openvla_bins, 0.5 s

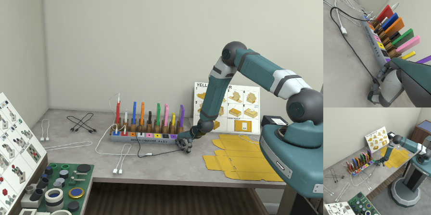R 111 223 1406, -5 89 46, -62 -39 69, 11, tips 18 28 106, 17 66 108, 7 44 75. Base. Camera 707, 10 -93 -37

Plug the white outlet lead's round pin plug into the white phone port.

128 129 128 128 128 128 11 128 132 128 129 124 128 128 128 128 128 128 128
